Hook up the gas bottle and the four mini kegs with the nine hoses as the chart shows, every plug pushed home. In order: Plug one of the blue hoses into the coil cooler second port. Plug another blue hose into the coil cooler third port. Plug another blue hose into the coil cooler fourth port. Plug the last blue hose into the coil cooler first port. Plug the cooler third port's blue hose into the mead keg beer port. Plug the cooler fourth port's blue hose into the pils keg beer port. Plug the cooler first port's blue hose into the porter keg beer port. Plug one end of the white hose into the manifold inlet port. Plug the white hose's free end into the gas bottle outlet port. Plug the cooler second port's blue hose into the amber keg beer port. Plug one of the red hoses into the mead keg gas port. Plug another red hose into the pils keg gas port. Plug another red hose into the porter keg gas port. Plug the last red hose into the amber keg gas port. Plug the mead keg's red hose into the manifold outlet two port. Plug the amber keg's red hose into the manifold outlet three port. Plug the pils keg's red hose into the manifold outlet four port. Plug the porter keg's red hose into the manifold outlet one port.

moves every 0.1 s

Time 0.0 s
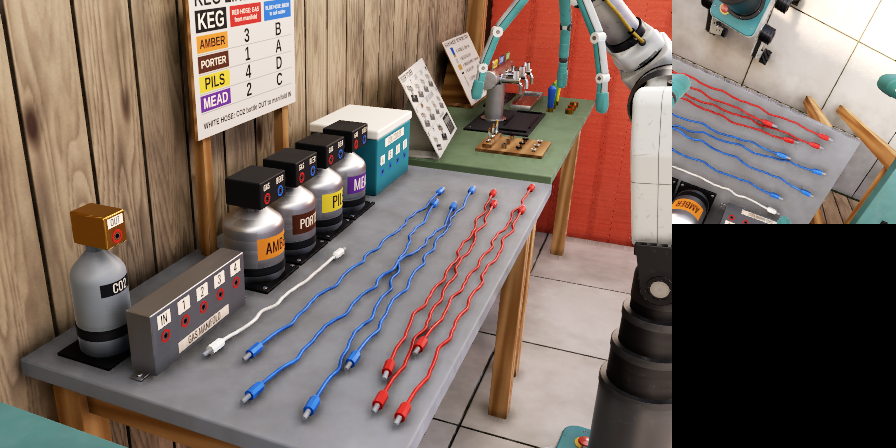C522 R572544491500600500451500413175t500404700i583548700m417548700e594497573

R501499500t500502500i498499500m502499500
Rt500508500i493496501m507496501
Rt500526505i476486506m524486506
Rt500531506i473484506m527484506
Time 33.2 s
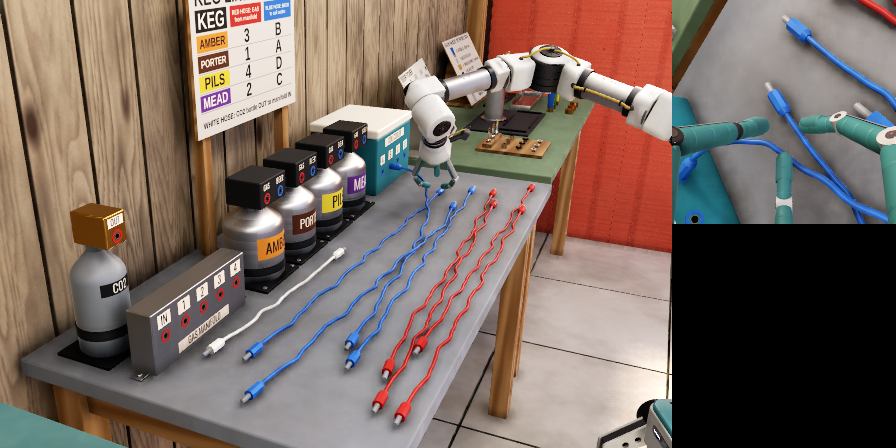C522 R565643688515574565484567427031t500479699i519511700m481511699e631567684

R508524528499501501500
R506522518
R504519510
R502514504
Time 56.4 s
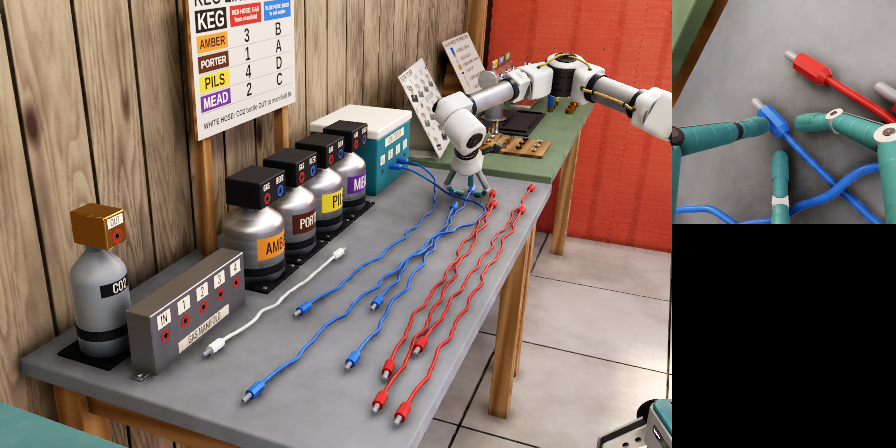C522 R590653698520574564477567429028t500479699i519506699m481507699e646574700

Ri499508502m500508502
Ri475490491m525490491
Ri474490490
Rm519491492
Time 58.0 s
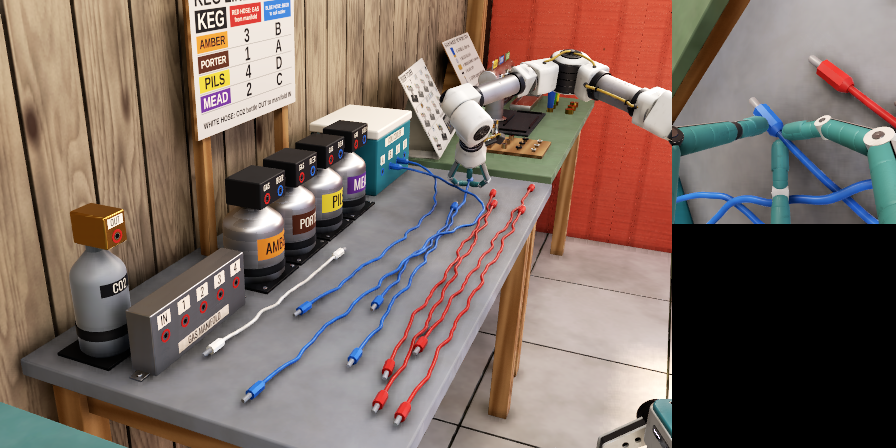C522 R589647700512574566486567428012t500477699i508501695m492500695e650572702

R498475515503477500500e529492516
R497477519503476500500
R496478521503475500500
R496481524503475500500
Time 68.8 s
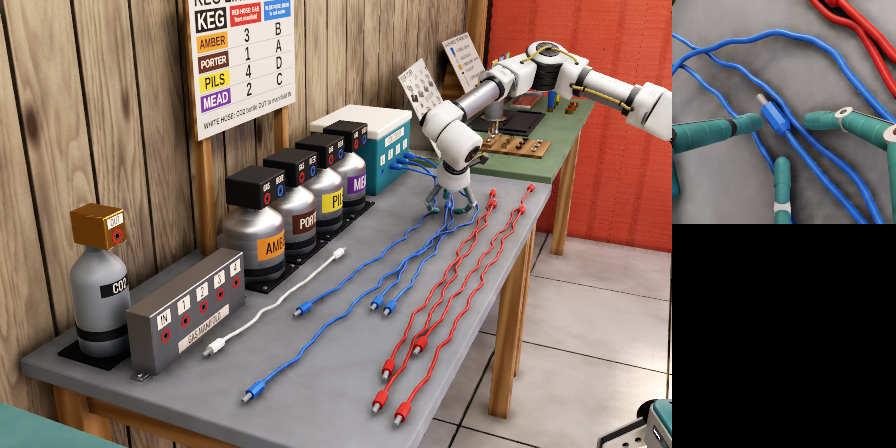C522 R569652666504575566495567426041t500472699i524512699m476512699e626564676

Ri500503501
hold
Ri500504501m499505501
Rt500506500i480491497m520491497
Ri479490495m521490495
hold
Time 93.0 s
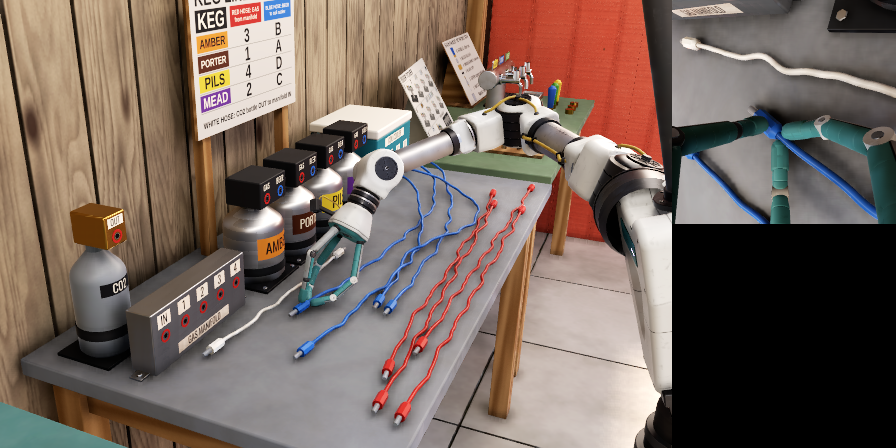C522 R487654540454574452551567554013t500477700i508500695m492500695e598584615

hold
R501499499
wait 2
R503490500
R505480501500501500500
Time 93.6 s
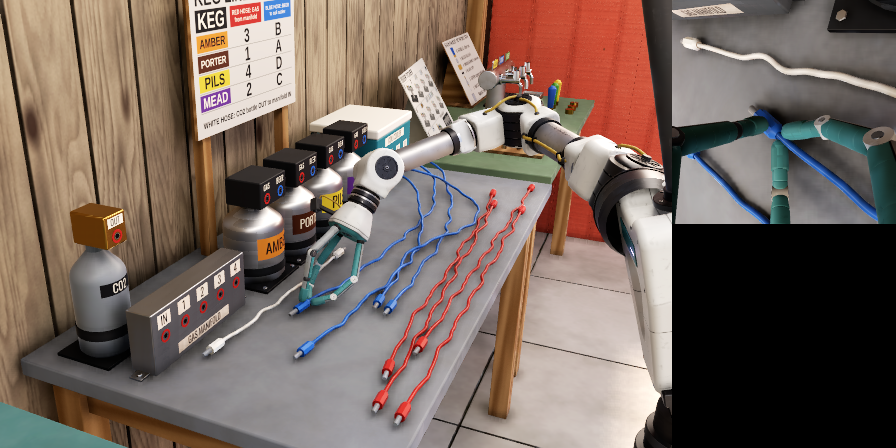C522 R487652540454574452551567553012t500477700i508500695m492500695e599584615

R510466508500504500500
R515458517500507501500
R520455528499511501500
R524456537499514501500
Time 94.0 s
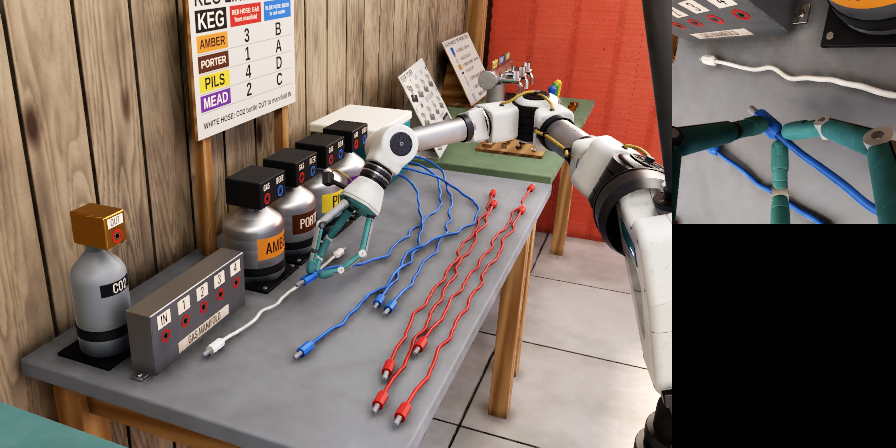C522 R491640547449573455555568548013t500477700i508500695m492500695e607582617

R527461544499517501500
R528465548499517501500
R529469551499517501500
R528473554499517501500
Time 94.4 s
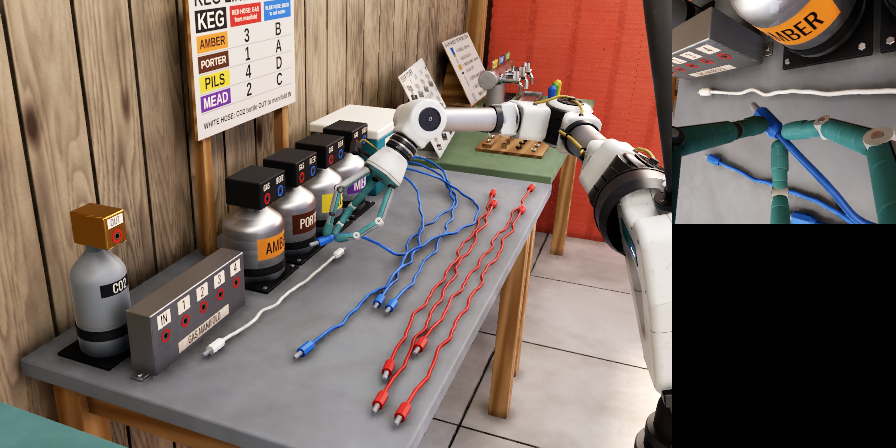C522 R499628564440572465562569536012t500477700i508500695m492500695e624586619

R528476555499518502500
R528479556500518502500
R528481556500518502500
R527482557500517501500e536521492
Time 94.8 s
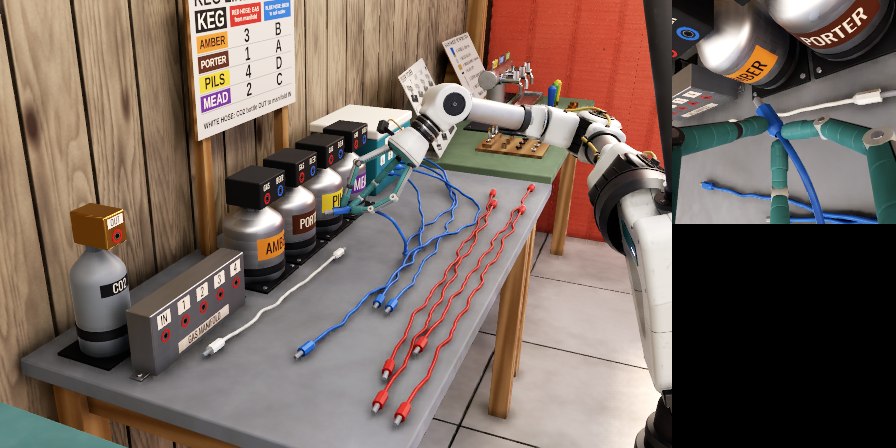C522 R508622583432570478567571522012t500477700i508500695m492500695e640593617

R527484557500517501500e532521492
R526485558500517502500e529523491
R526486558500518502500
R526487558500518502500
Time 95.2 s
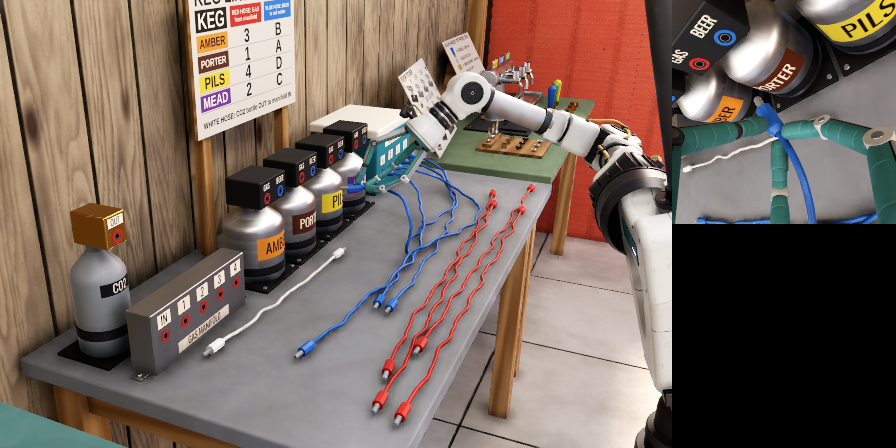C522 R516617604428569491568573508012t500477700i508500695m492500695e650600615

R526488558500518501500
R525489558500517501500e516514493
R525490559501517502500e514512493
R524491559501517502500e511511494
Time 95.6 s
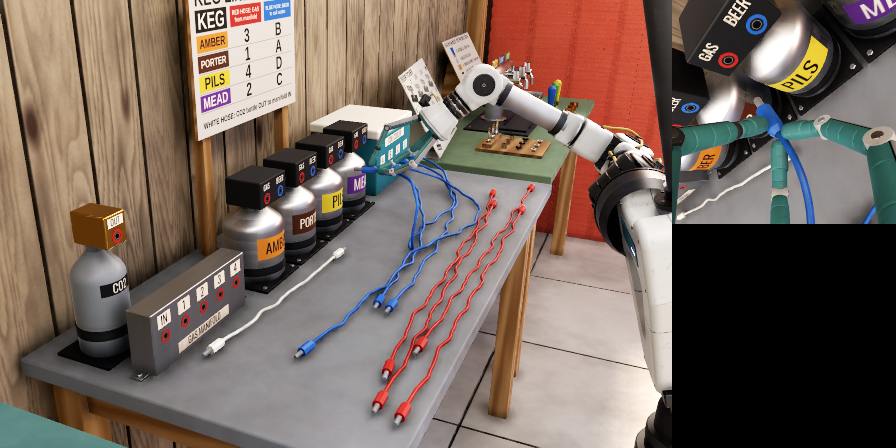C522 R524614625426567505567574495012t500477700i508500695m492500695e656604612

R523491559501518502500e512510494
R523492559501518502500e507505496
R521494559501518502500e505504497
R520495558501517502500e504501498
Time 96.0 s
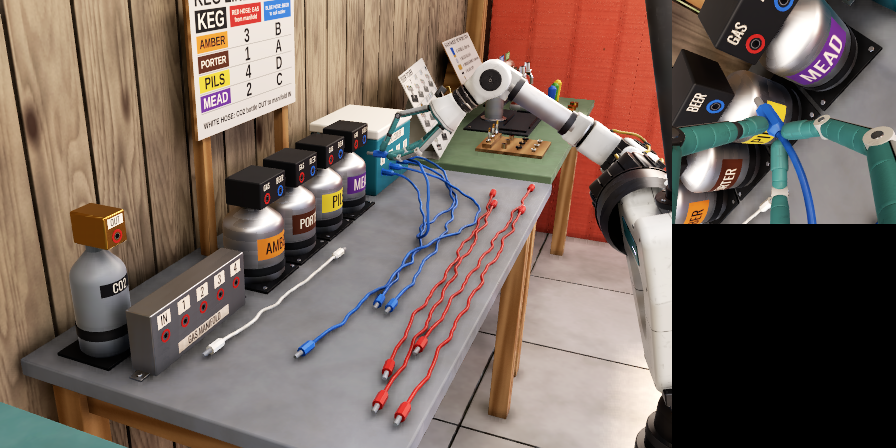C522 R531612645427566520563575482012t500477700i508500695m492500695e659607611

R516496553501516502500e502501499
R513496547501513501500e499497501
R507498537501509501500e496497502
R502500528501506500500
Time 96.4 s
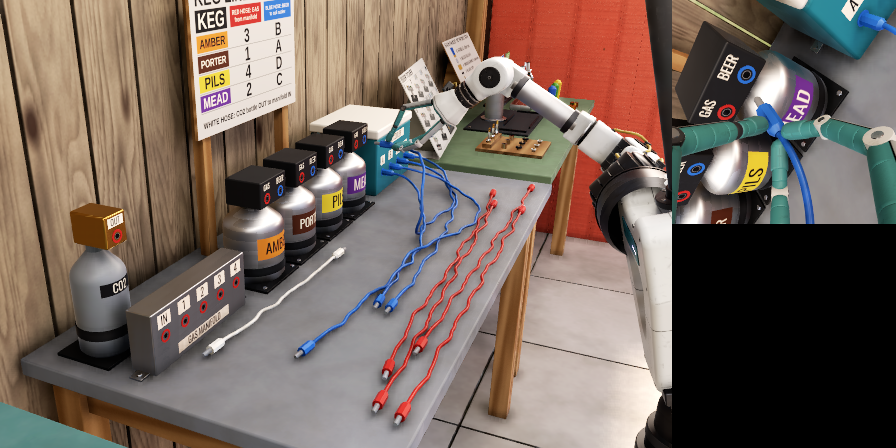C522 R535611662430565530559576474012t500477700i508500695m492500695e660606611

R500500516
hold
hold
hold
hold
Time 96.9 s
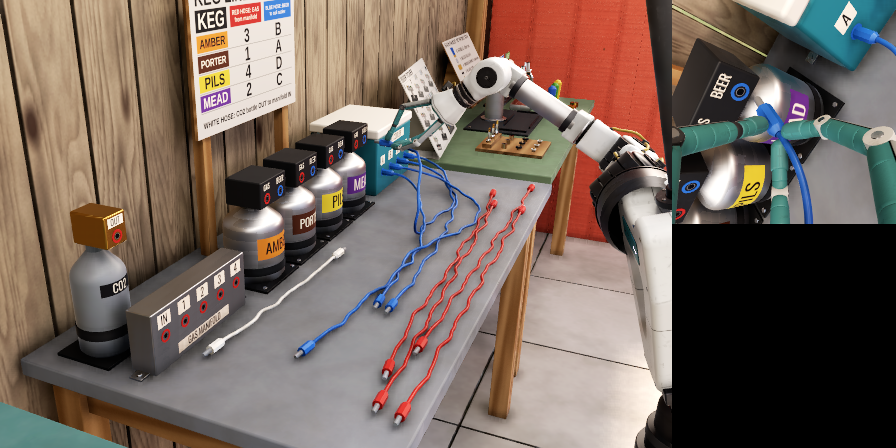C522 R535612665431564532559576473012t500477700i508500695m492500695e659606611

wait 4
R501498498
hold
hold
R498497501500495501500
R495496503500491501500
R494495505500488501500
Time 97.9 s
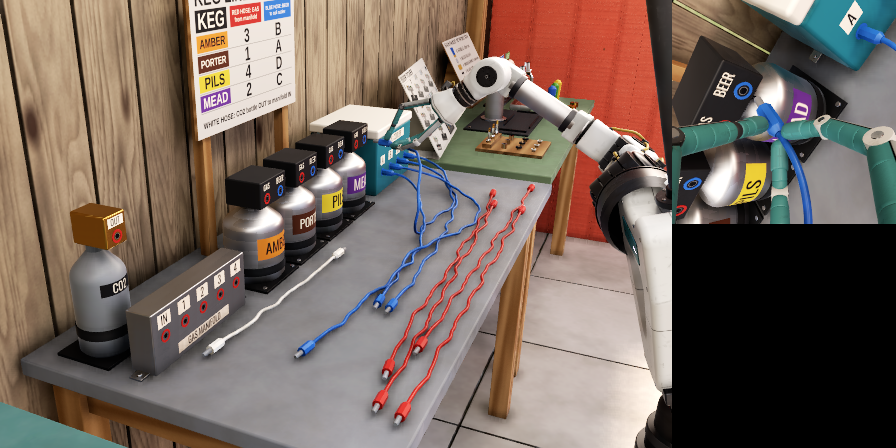C522 R534611665429564529559577476012t500477700i508500695m492500695e658605611

R493495506500488501500
R493496505500491500500
R492497504
hold
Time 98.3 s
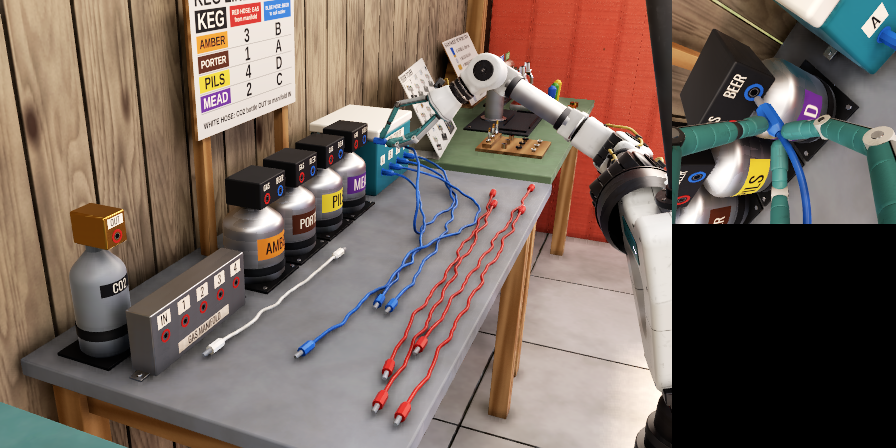C522 R531611667426564521562577482012t500477700i508500695m492500695e655603613

R497498500
hold
hold
hold
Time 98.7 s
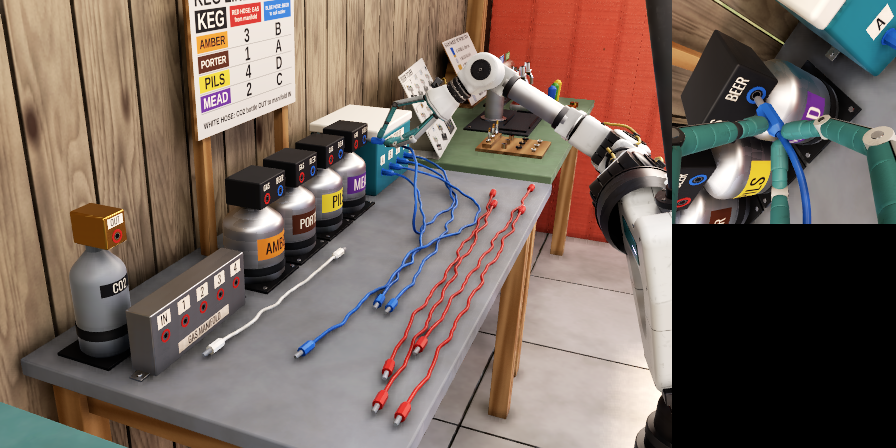C522 R530611667426564521562577482012t500477700i508500695m492500695e655603613

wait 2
R500499499
R498499500
R496498501
R495497502
R494497502501500501500
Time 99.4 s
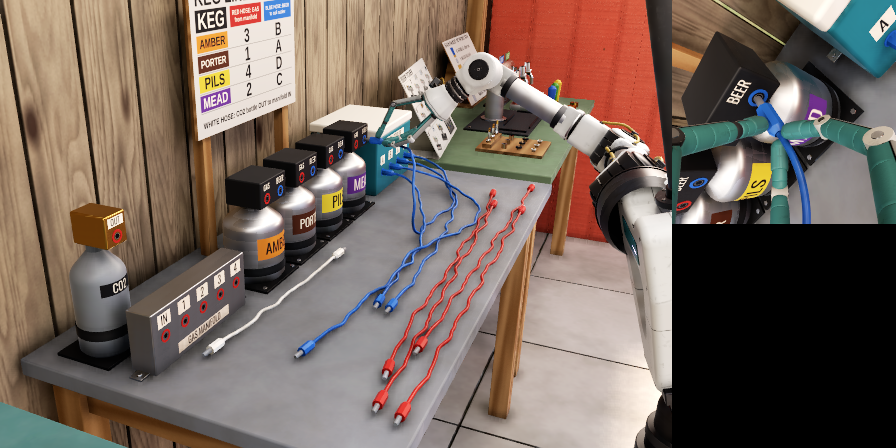C522 R529611668426564521562577482012t500477700i508500695m492500695e654602613

R492498502501502503500
R491498502502504506500i485496494
R489497502503506508500i483494493e503508498
R487498503503507510500i482492492
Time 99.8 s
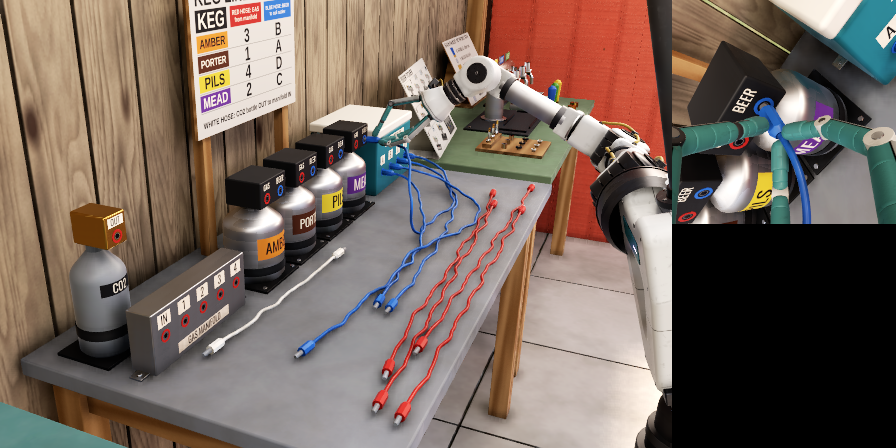C522 R526610669424560524557580482012t500478700i507500695m492500695e654602613

R484497504504507510500i481491491
R481495505504507510500i481490491m517494494
R480495505503505507500m519492493
R482496505
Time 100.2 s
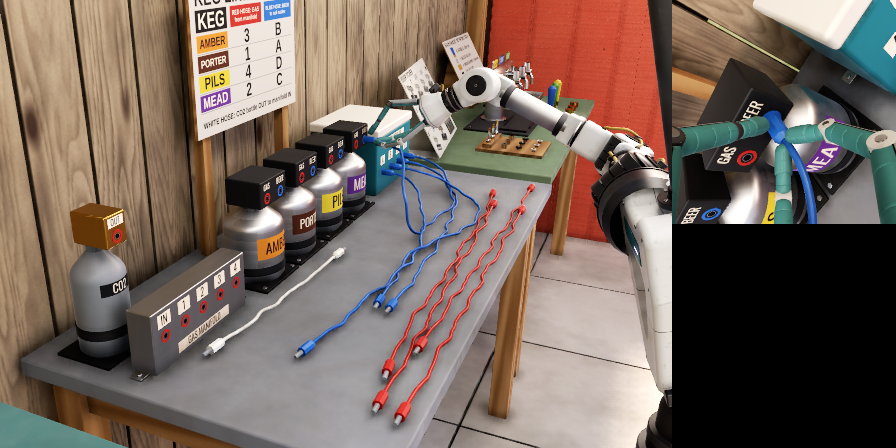C522 R523610671421552532548585480014t500478700i506506695m491506694e656604612

R485495504m519488493
R486497503
R493499500
R500501497
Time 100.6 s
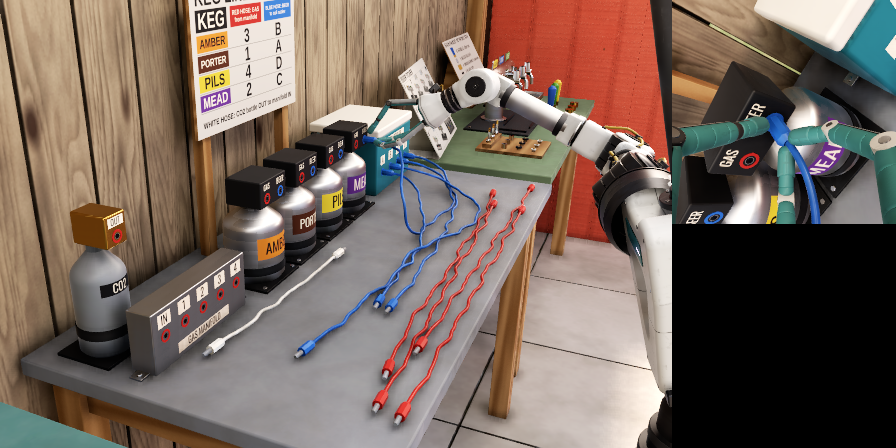C522 R523609671421552533548586480016t500478700i506507694m491507694e656604612

R505502495501500502500
R507502494
R505500494i481490492m519492493
R503498496i480491491m520492491
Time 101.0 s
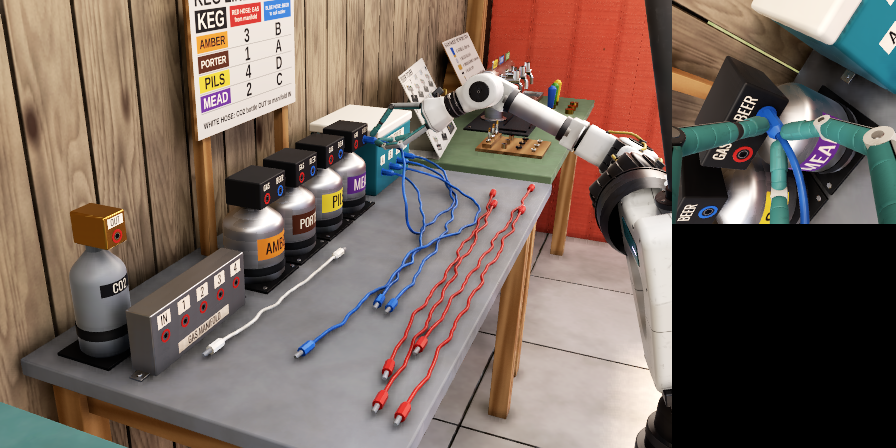C522 R525611670420551533547586480012t500478700i507499694m492499694e659607611

Ri479491490
hold
R501496497
Ri479492490
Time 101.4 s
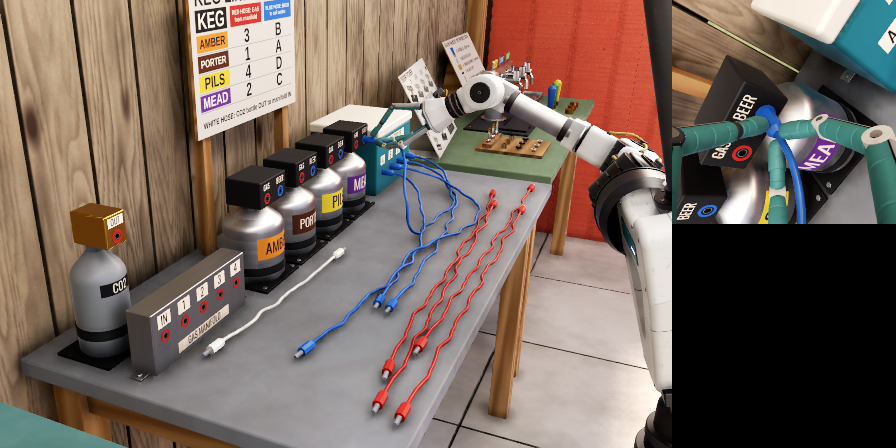C522 R525611670420550533546586480013t500478700i507498694m492498694e659607611

Ri514516506m487516506
Ri516519506m485519507
R503498497i517519506m484519507
R504498497i504503501m496503501e500505499
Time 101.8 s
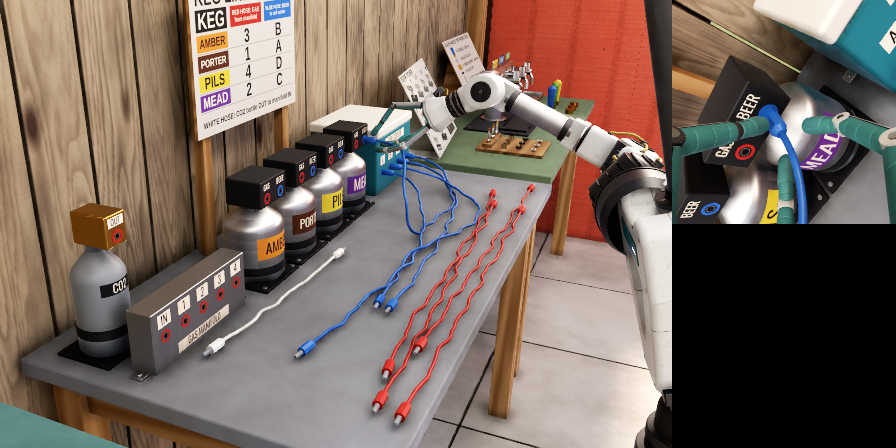C522 R525610669420550533546587481038t500478700i522516700m478516701e659607611

R506494496i497496499m503496499
R507487494i496494499m504494499
R510481487500499500500m503497499
R513476476500498499500i499499500
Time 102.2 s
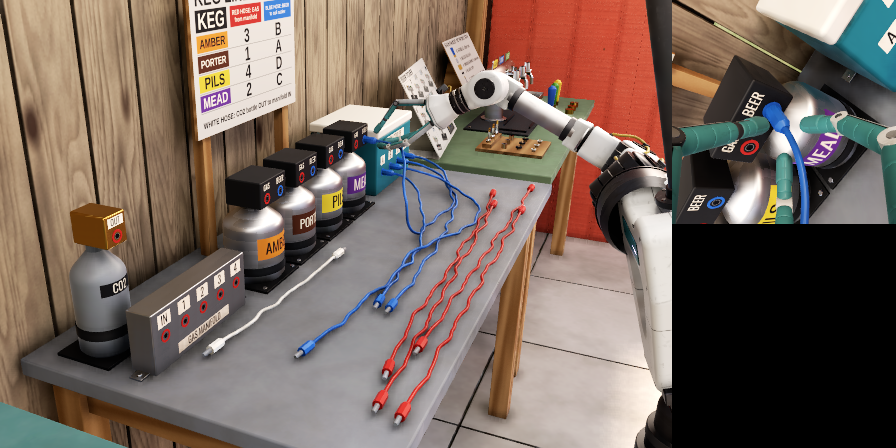C522 R527608668420550533546587481031t500478700i519511700m481511700e660608610

R516476462500494499500
R516481450499488497500e508508495
R515490443499483496500e506510495
R512498440499480495500e506511495
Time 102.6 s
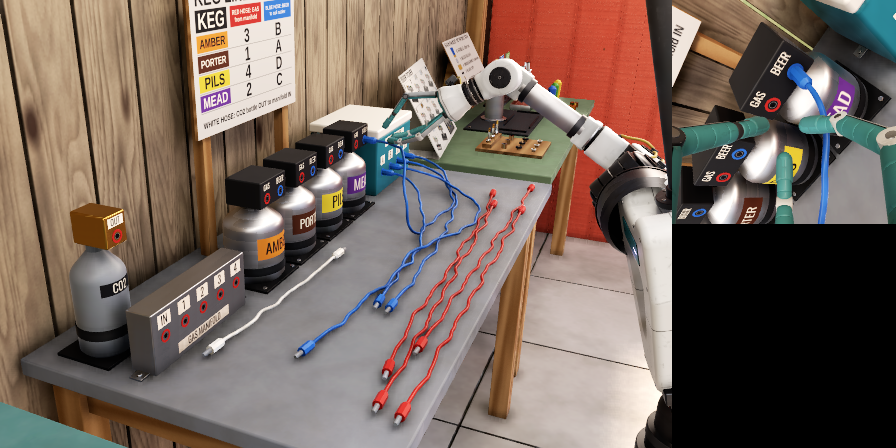C522 R532602653418552525550585485030t500478700i519511700m482511699e663610608

R510504439499479495500e506509495
R509508438499478495500e506508495
R507512439499478495500e504507496
R506514439499478495500e505507496
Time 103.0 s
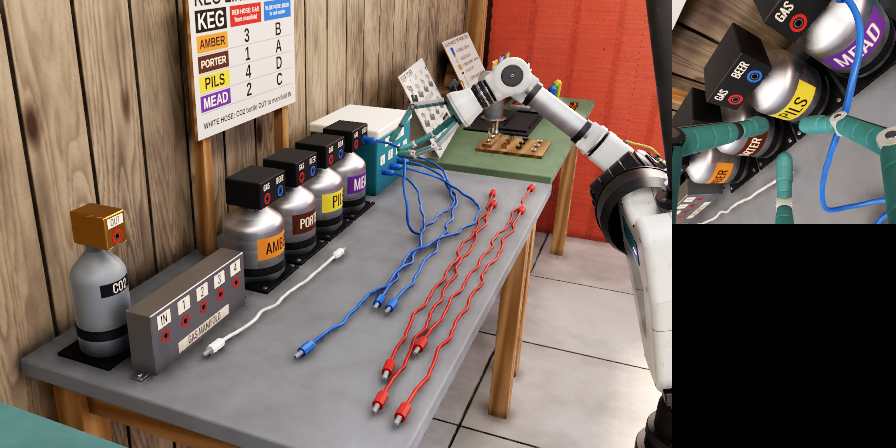C522 R535605632418557505557582497030t500478700i519511700m482511699e665613607

R505516439500479495500e503505497
R504518440500479495500e502504498
R503519440500479495500e501503499
R502521440500478495500e500502500
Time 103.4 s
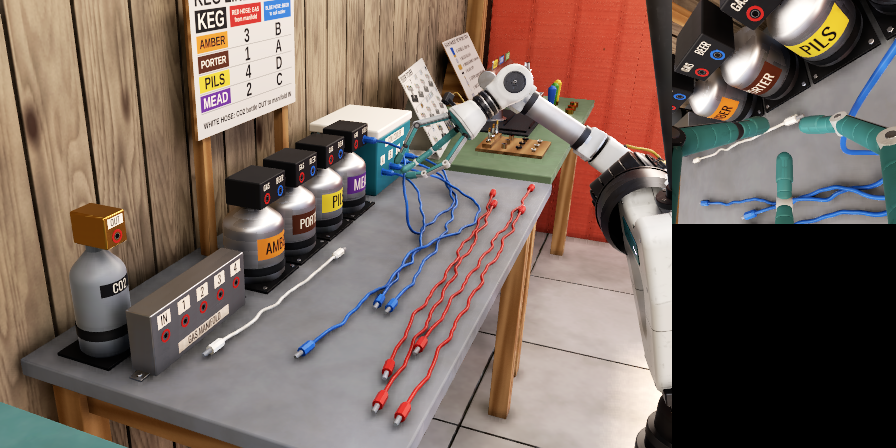C522 R536611611423562486561579512030t500478700i519511700m482511699e666614606

R502521440501478495500e496500502
R502522440501478495500
R501523441502479495500
R500524442502479496500
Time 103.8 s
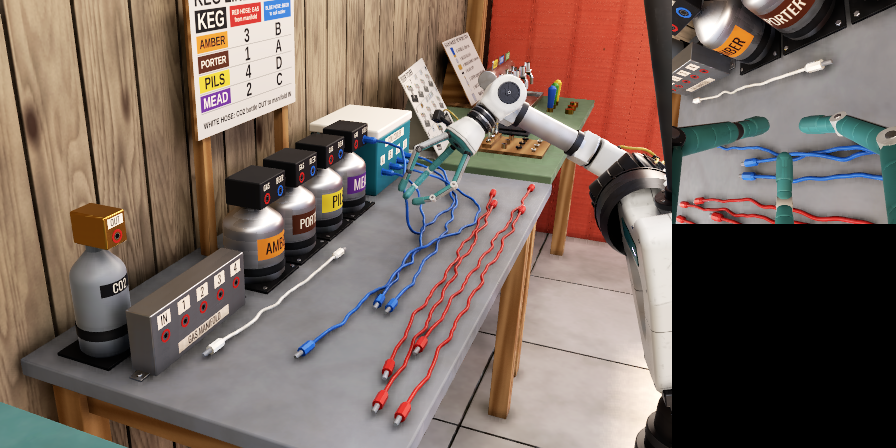C522 R537619591432566469560575528030t500478700i519511700m482511699e665613607

R500524441502479496500e488492507
R500525441502479496500e486491508
R499526442503479496500e482488510
R499527443503479496500e481486511
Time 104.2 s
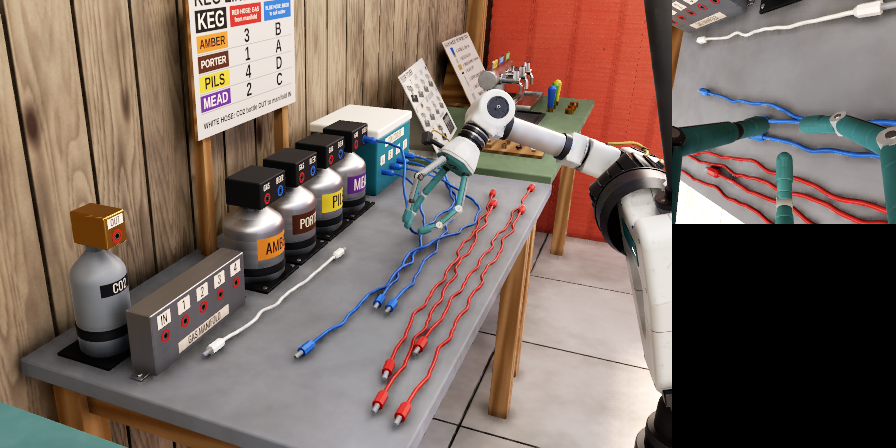C522 R537628571444570456555571544030t500478700i519511700m482511699e660610609

R499526447503481497500e478483511
R498524453502483497500e478483511
R498521461502487498500
R498517470
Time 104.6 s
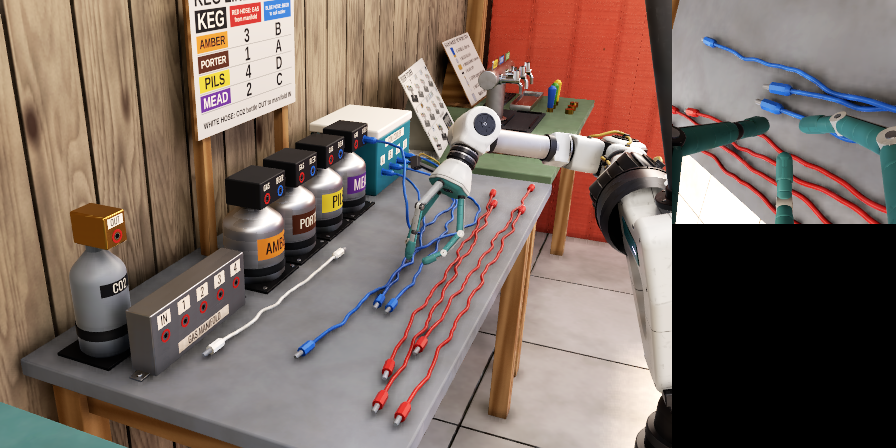C522 R537637555456574448548568556030t500478700i519511700m482511699e653604613

R500512479
hold
hold
hold
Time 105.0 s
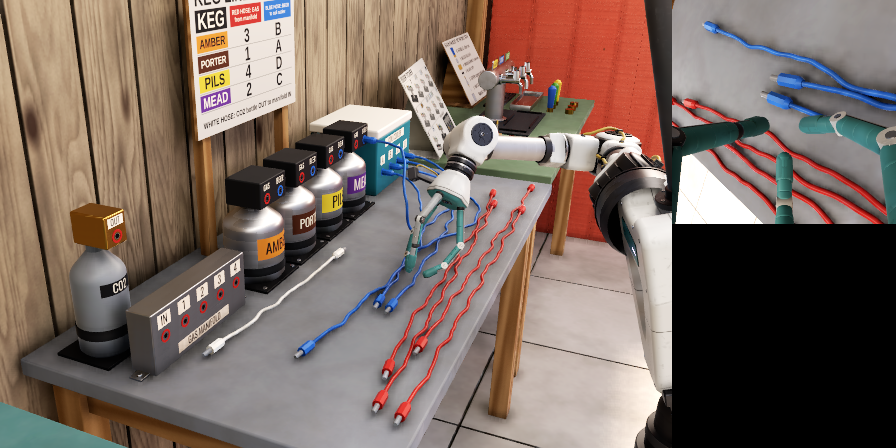C522 R537640550458574448546567558030t500478700i519511700m482511699e651603614

hold
R500499499
hold
Ri492495500m507496500
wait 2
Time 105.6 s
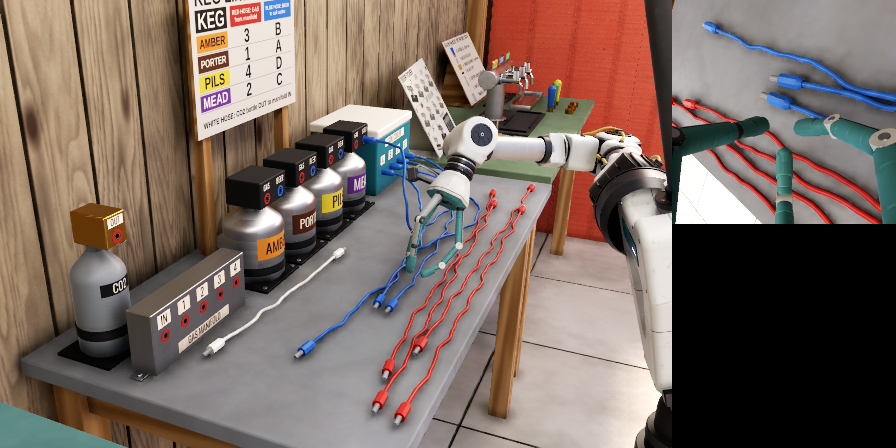C522 R537641550458574447546567558022t500478700i513507700m487508699e651603614

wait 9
R501499499
hold
hold
R489507492500504500500
R478516485500507500500
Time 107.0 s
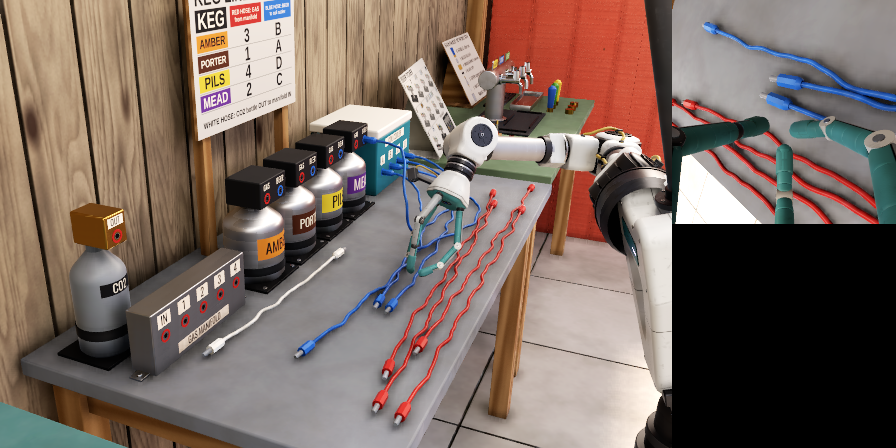C522 R536641550457574448547567557019t500478700i511506700m489507699e651602614

R473522481501510500500
R476523482501511500500
R484519487
R492514492
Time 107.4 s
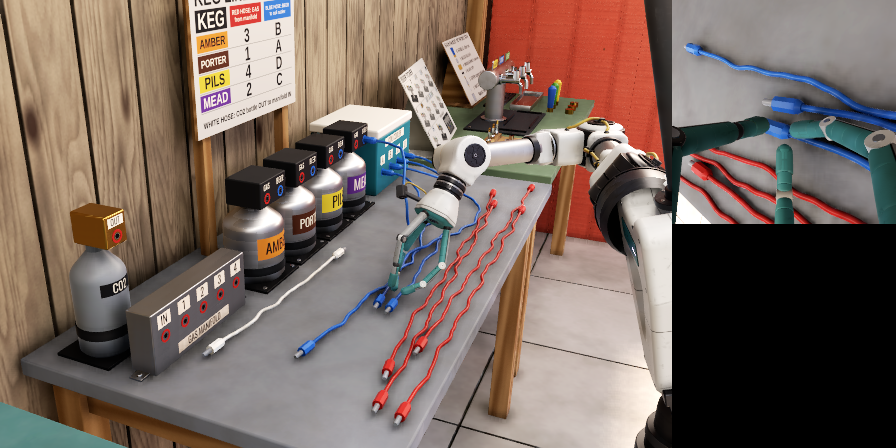C522 R528649545453575453553567552019t500478700i511506700m489507699e643597617

R497512495
R500511497
R500510498
R501507499
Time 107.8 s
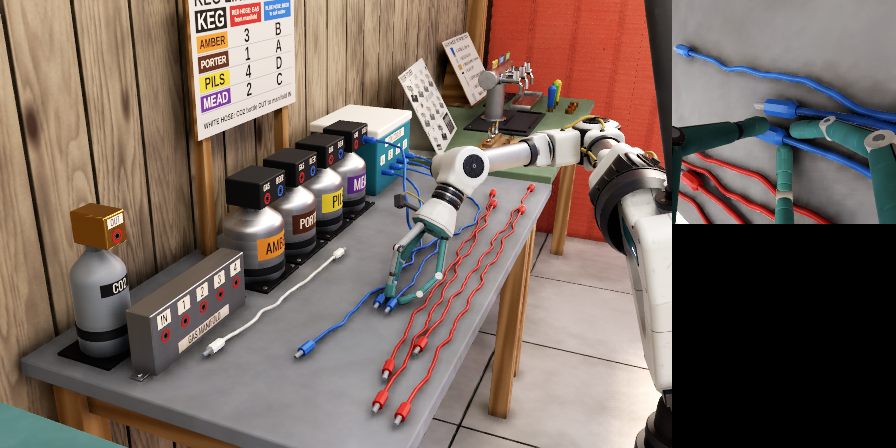C522 R527653544452574454554567552019t500478700i511506700m489507699e641596617

R500504499
Ri501503500
Ri502505501m499504502
Ri503508502m499506503
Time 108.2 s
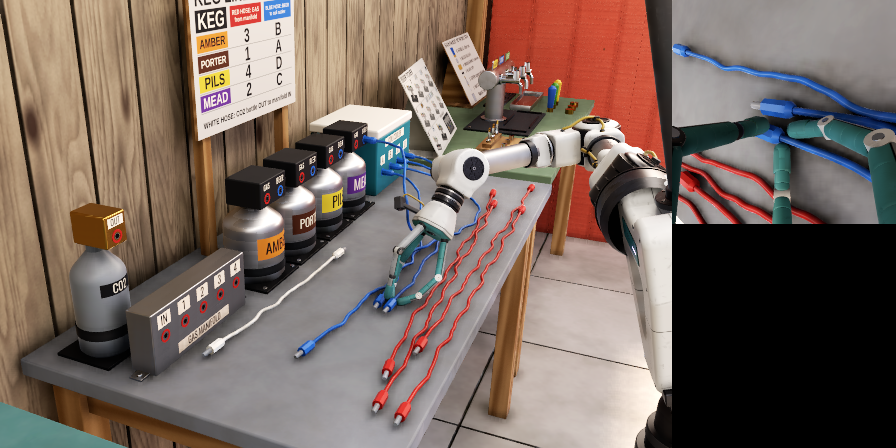C522 R527654544452574454553567552017t500478700i510504698m489504699e641596617

Ri504510502m498508503
Ri505511503m497511504
Ri505512503m496512503
Ri481494492m520494491
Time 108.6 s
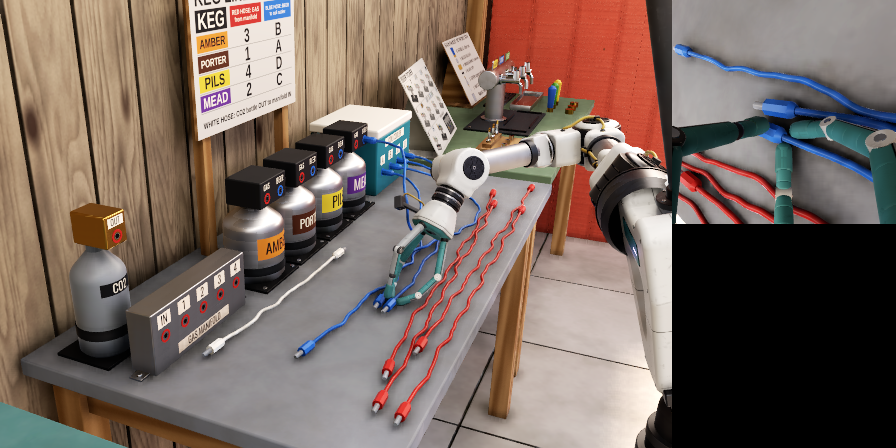C522 R527653544451574454553567551018t500478700i511507699m490506700e641596617

Ri477491490m522492490
R501502499i480492491m518493492
Ri480494491m517497493
Rt500502499
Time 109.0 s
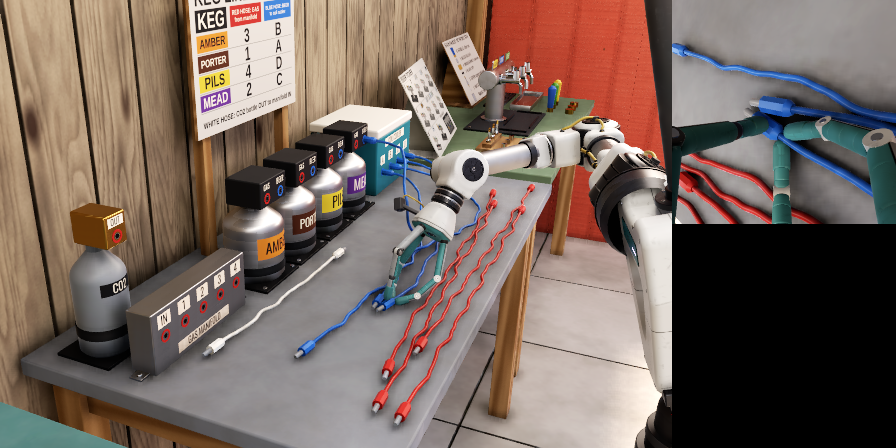C522 R527654544452574454554567552013t500477700i508502697m492502697e641596617

Rm517497493
hold
hold
hold
hold
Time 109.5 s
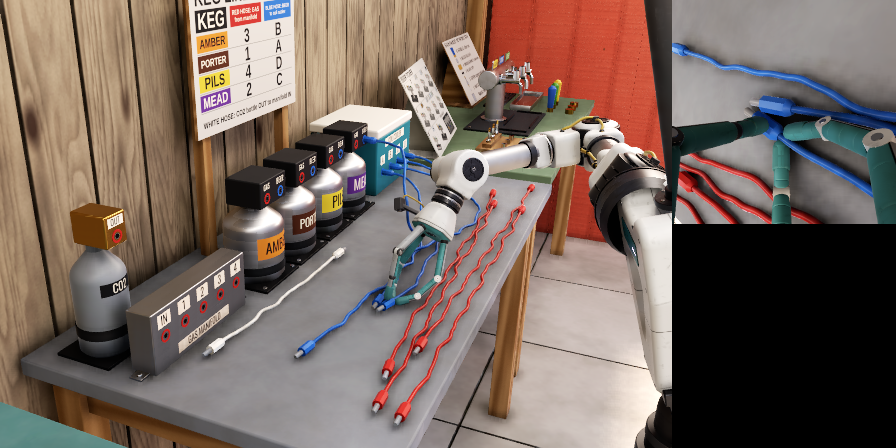C522 R527654544452574454554567552013t500478699i508502697m492502697e641596617

R501490502
R501481506500501500500
R501470517499507501500e515504496
R501465527499513501500m518496492
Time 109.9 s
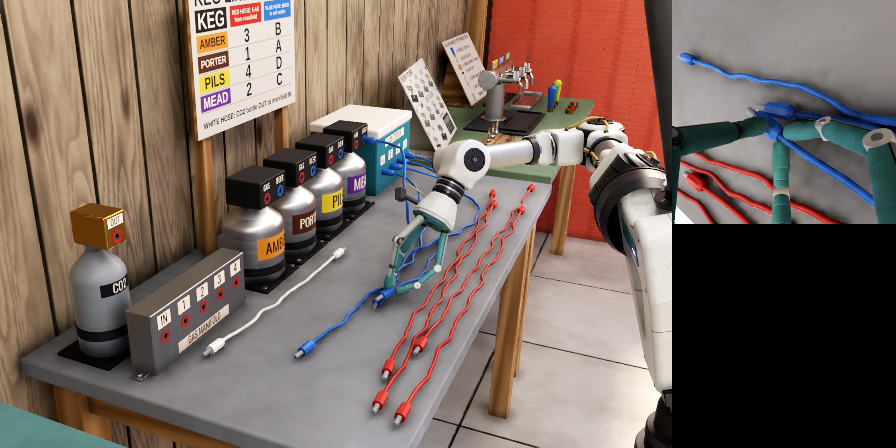C522 R527648547450574455555567549012t500478699i508502696m492501697e643597617

R502462538499519502500m519495492
R502463546499522502500
R502465551499524502500m520495491
R502467553499524502500
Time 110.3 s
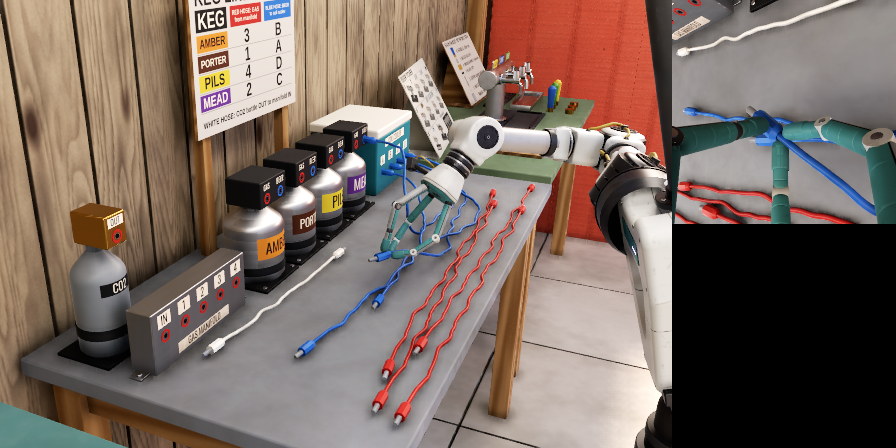C522 R526636563439572468564569533012t500478699i507501696m492501697e653600614

R502469554499524503500m520494491e522514490
R501471555499524503500m520494490e517511492
R500472556500524503500e513508494
R499474556500524503500e508504496
